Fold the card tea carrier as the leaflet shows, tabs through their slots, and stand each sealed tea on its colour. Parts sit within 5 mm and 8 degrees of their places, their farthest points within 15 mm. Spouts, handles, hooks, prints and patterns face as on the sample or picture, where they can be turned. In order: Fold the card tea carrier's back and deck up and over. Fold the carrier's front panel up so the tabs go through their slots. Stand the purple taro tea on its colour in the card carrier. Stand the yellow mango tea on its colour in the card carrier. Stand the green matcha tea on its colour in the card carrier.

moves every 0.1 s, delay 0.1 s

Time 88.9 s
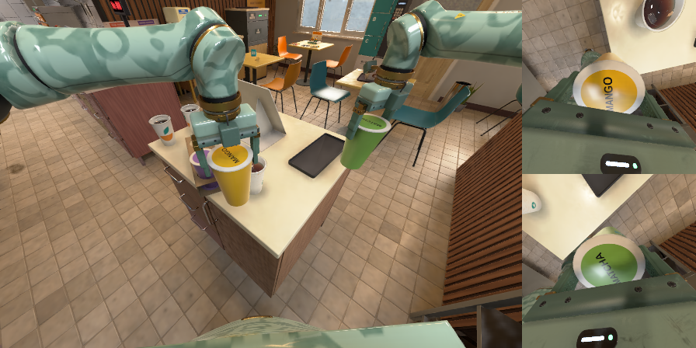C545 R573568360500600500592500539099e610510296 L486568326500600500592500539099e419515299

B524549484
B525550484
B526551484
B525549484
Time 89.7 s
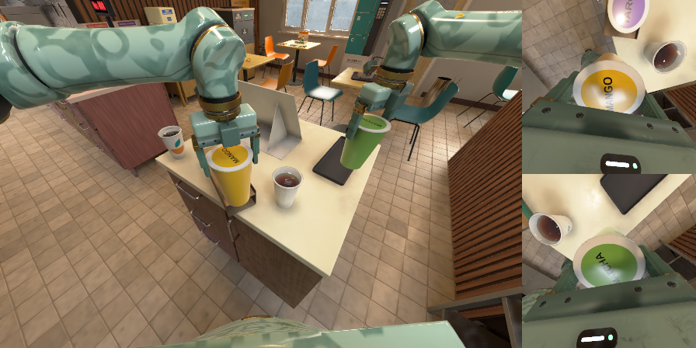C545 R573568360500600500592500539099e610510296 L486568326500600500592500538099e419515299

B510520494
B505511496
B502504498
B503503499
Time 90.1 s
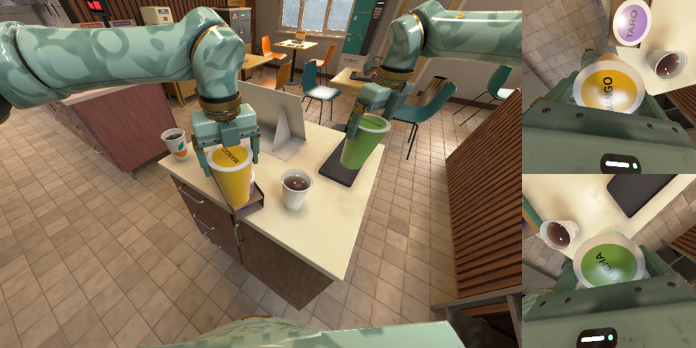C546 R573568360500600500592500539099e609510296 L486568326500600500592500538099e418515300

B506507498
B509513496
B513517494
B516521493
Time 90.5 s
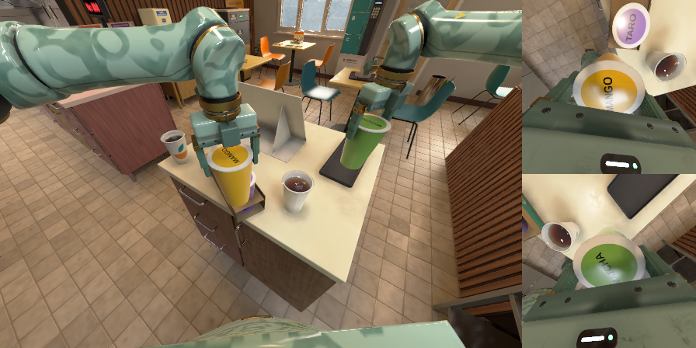C545 R573568360500600500592500539099e608510296 L486568326500600500592500538099e417515300

B518525491
B520528490
B523530490
B524532489
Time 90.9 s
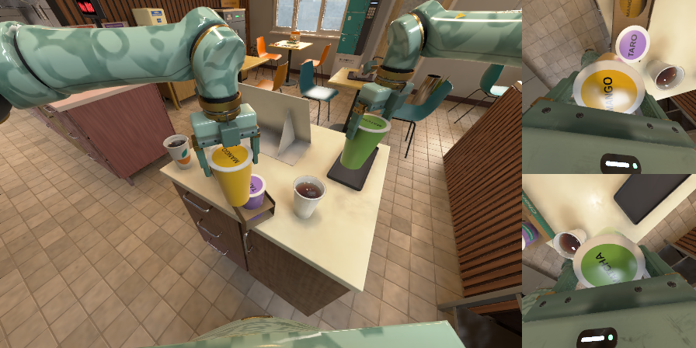C545 R573568360500600500592500539099e609510296 L486568326500600500592500538099e418515299

B526533488
B526534488
B526535488
B526534488
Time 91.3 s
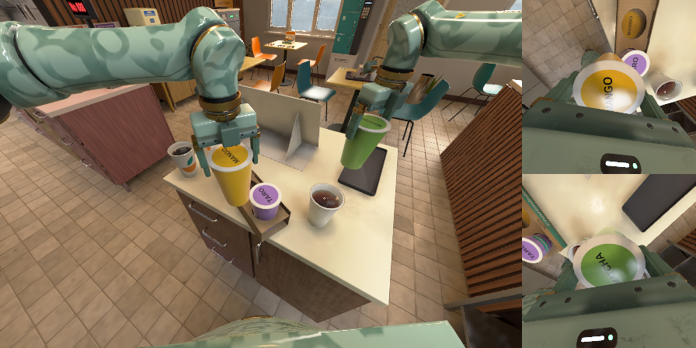C546 R573568360500600500592500539099e609510295 L486568326500600500592500538099e418515299

B526533489
B524532489
B522530490
B520527491
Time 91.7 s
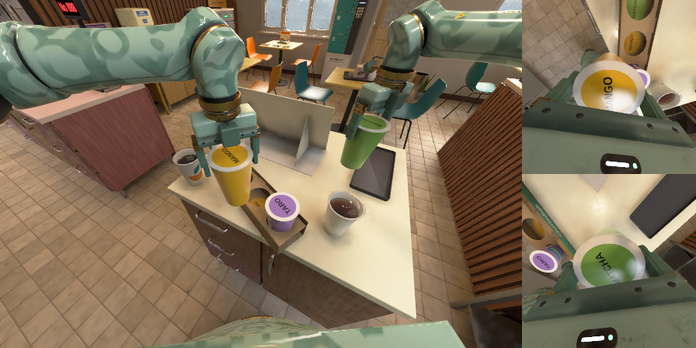C546 R573568360500600500592500539099e610510295 L486568326500600500592500538099e418515299

B518524492
B516521493
B513517494
B509512495
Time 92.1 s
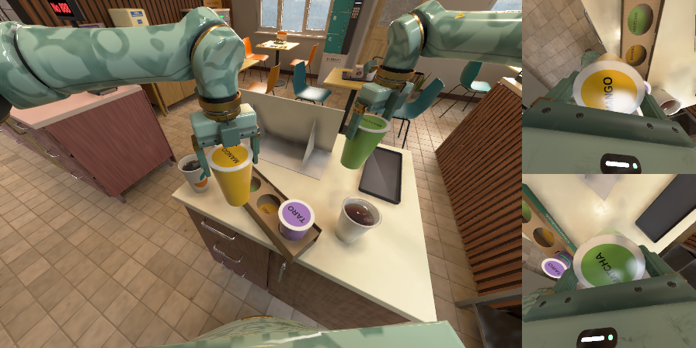C545 R573568360500600500592500539099e609510296 L486568326500600500592500538099e418515300

L501497498 B506508497
hold
hold
hold
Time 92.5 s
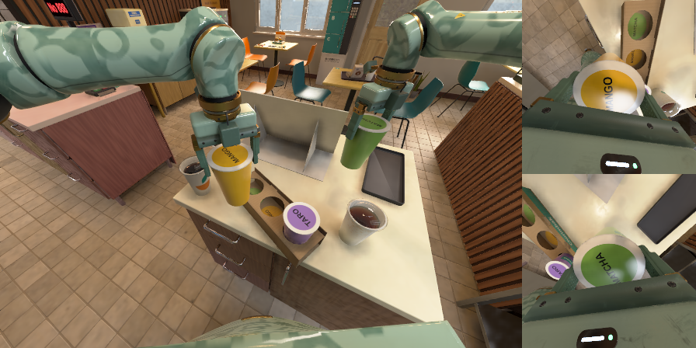C545 R573568360500600500592500539099e608510296 L486568326500600500592500538099e417515301

hold
hold
hold
L506498502
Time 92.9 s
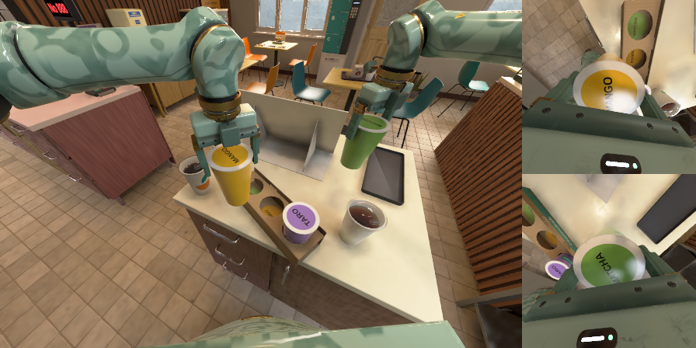C545 R573568360500600500592500539099e608510296 L486568326500600500592500538099e417515301

L514499505
L523501509
L531502513
L538503517
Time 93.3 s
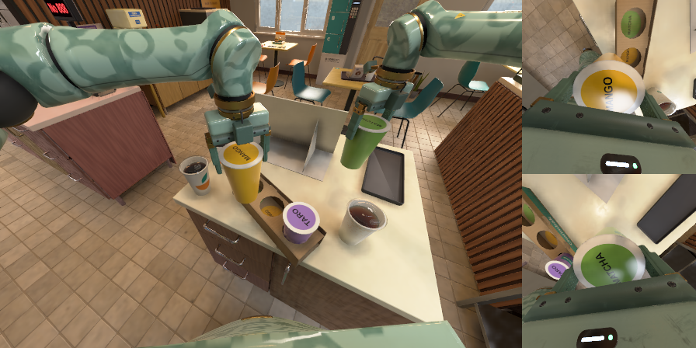C545 R573568360500600500592500539099e608510296 L493569329500600499592500538099e423516303

L541507519
L535518515
L524528510501499500500
L511533505
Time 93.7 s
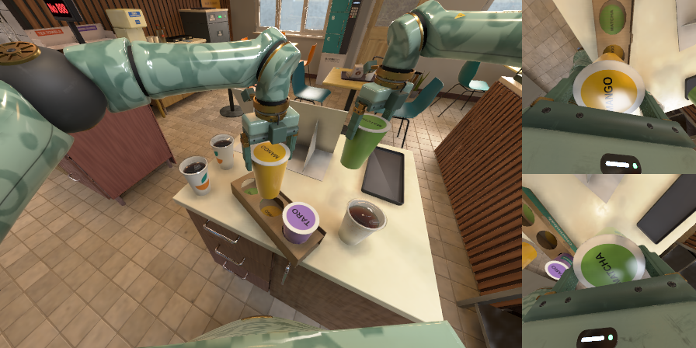C545 R573568360500600500592500539099e607510296 L508575336500600500592500538099e440519306

L502533501
L499526499
L499518498
L499508498
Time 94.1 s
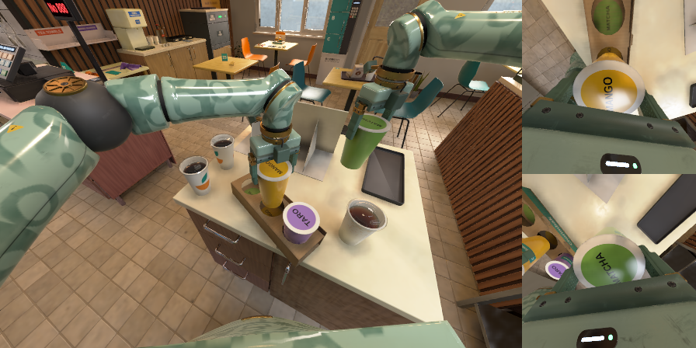C545 R573568360500600500592500539099e608510296 L511589338500600500592500539099e444528308

hold
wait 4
L500497498
hold
hold
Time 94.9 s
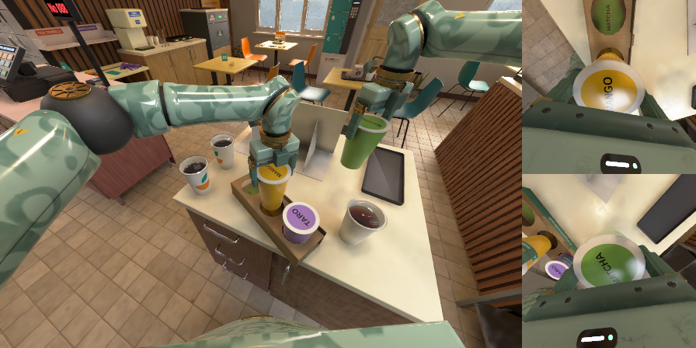C545 R573568360500600500592500539099e608510296 L510590337500600500592500539099e443529308

hold
L500505499
L500514499
L500522499500501500500
L500525500
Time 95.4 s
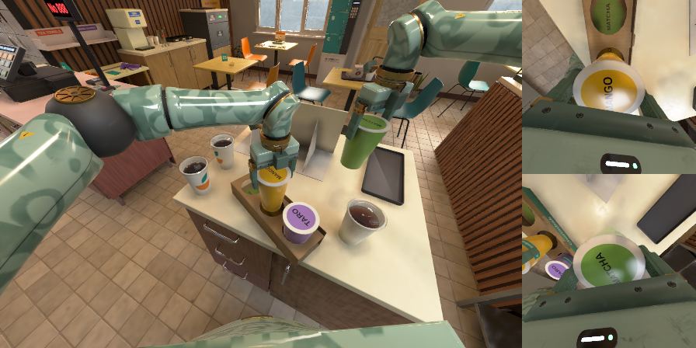C545 R573568360500600500592500539099e608510296 L511594337500600500592500539099e443531308

L500527499
L500526498
L499522498
L499518499
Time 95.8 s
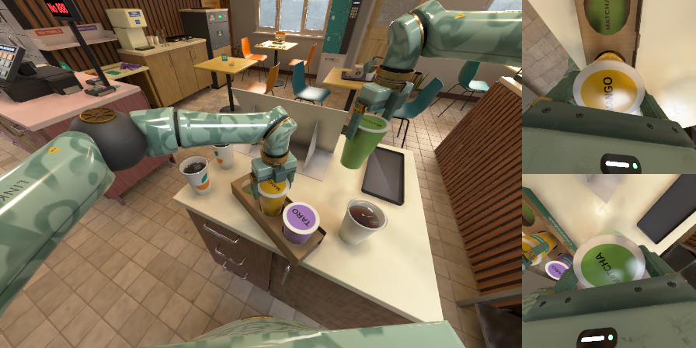C545 R573568360500600500592500539099e608510296 L511606338500600500592500538099e444539309

L499512499
L499507498
L500502498
hold
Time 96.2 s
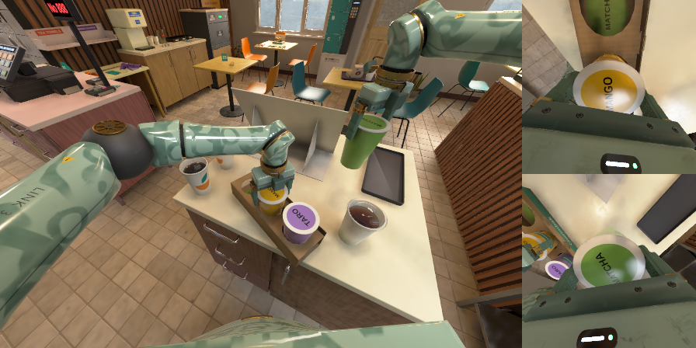C545 R573568360500600500592500539099e608510296 L511612338500600500592500538099e445543308

hold
hold
L499498499
hold
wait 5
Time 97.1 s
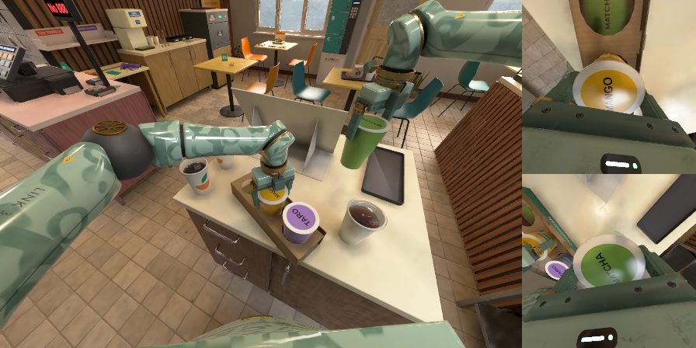C545 R573568360500600500592500539099e608510296 L511612338500600500592500538099e445543309

hold
L499499499500500500511
hold
hold
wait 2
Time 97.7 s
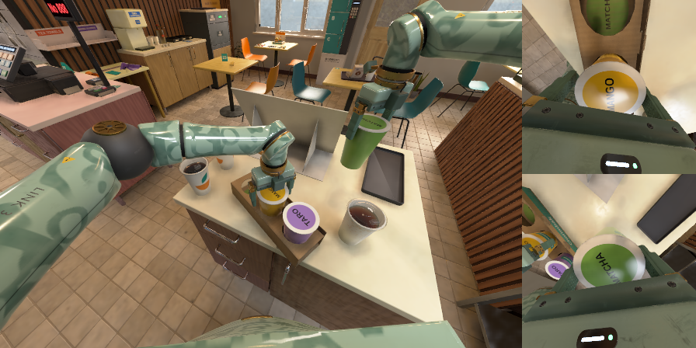C545 R573568360500600500592500539099e608510296 L511612338500600500592500538110e445543309

hold
L500493499
R498497499 L500484499
R491498499 L500473499
R481498499 L498464499
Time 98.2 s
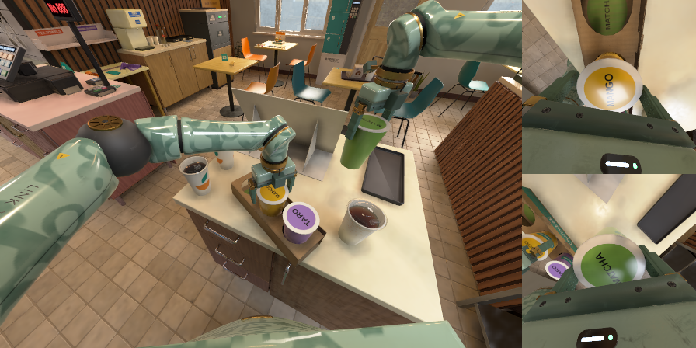C545 R573568360500600500592500539099e608510296 L511608338500600500592500538110e444541309

R466499499 L490459498
R453499499 L480459496
R443500499 L463468492
R437499499 L448480490
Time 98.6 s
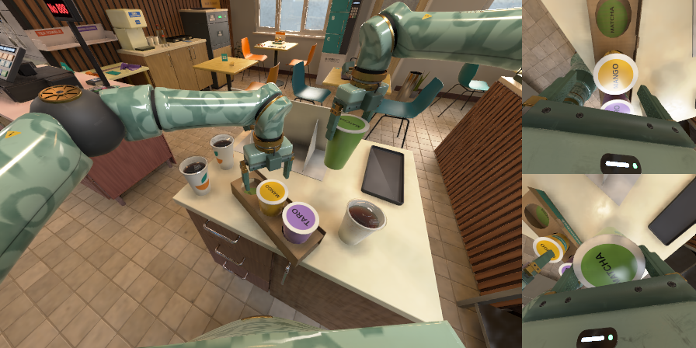C545 R557568360500600500592500539099e601509301 L505591337500600501592500538110e439530308

R434500499 L440487489
R434500499 L437489488
R435500499 L437490487
R436499499 L437490487
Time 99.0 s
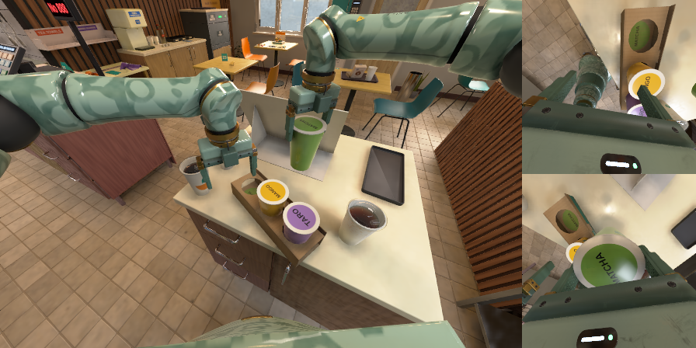C545 R529569360500600500592500539099e584509309 L479585332501600501592499538110e416525303

R436500499 L437490487
R436501499 L437491487
R444509499 L443492489
R456519500 L451492490
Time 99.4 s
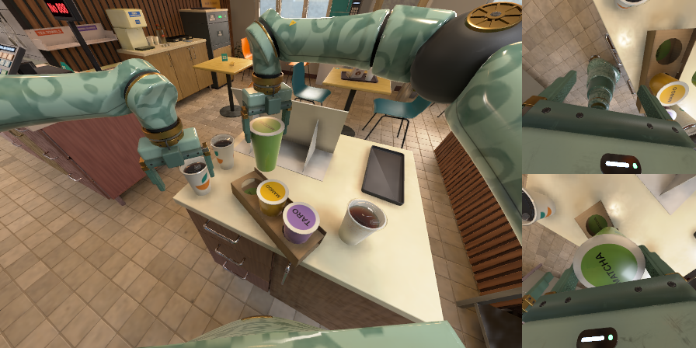C545 R501571359500600500592500539099e560512313 L453581327501600500592499538110e393522289

R477532501 L465494492
R494539501 L477496495
R502535501 L489498498
R503523500
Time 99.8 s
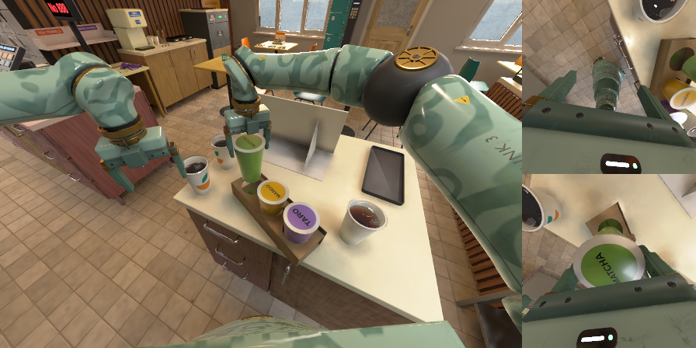C545 R492586359500600500592500539099e548521314 L439579324501600500592499538110e382522278

R501510499
hold
hold
hold
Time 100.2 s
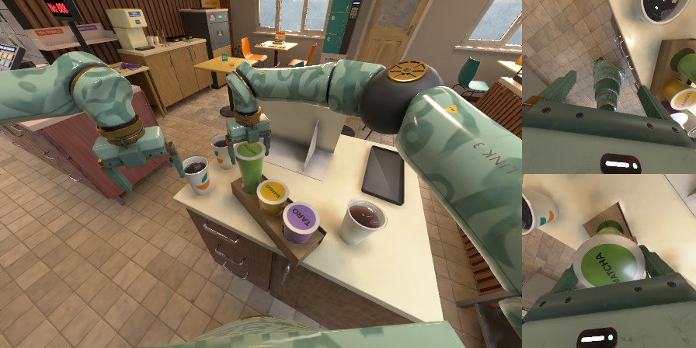C545 R492591359500600500592500539099e549525315 L439579325500600500592500538110e382522278

R501498500
hold
L500500499
hold
L501500500
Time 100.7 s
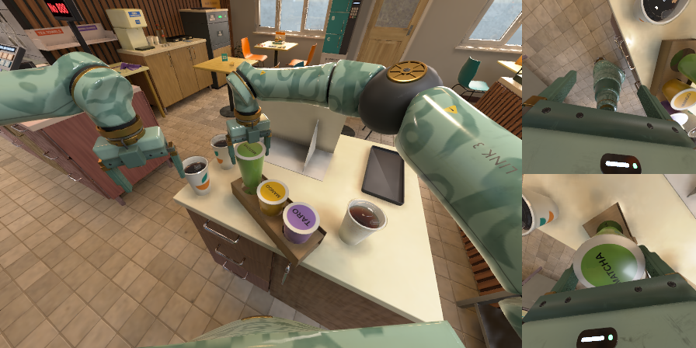C545 R492591360500600500592500539099e549525315 L439579325500600500592500538110e382522278

hold
hold
hold
R500506499
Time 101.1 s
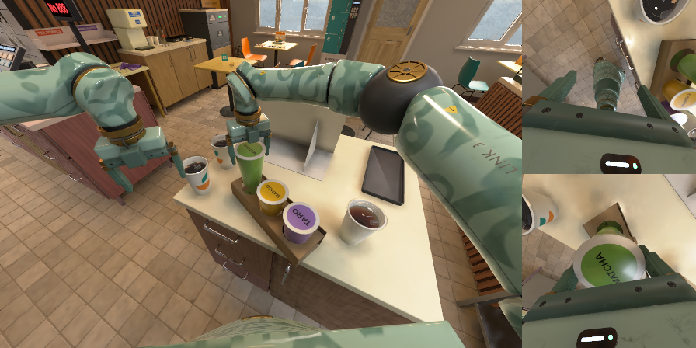C545 R492591360500600500592500539099e549525315 L439579325500600500592500538110e382522278

R500514499
R501522499500499500500
R501526499 L500499499
R501528499
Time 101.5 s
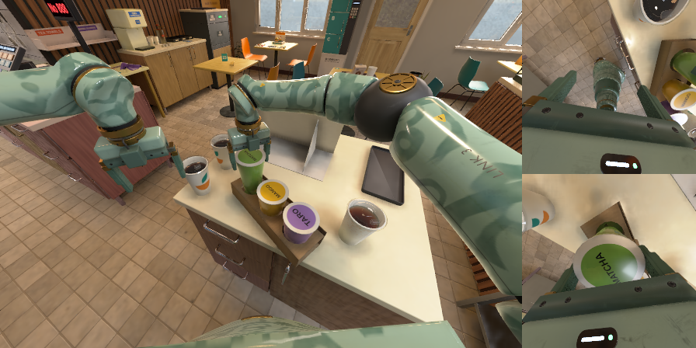C545 R492599359500600500592500539099e549528316 L439579325500600500592500538110e382522278

R500527499
R500523499
R500518500
R500512500
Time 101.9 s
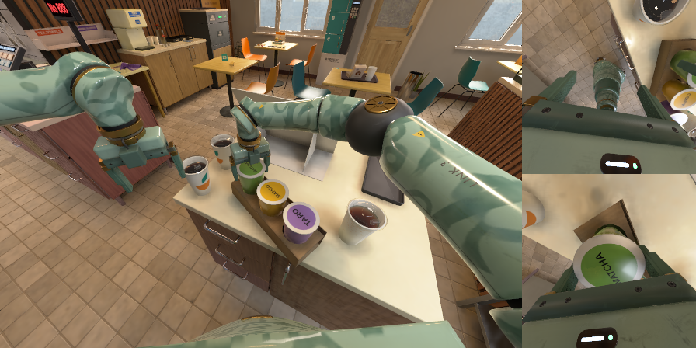C545 R492610359500600500592500539099e548536316 L439579325500600500592500538110e382522278

R500508499
R500502499
hold
hold
hold
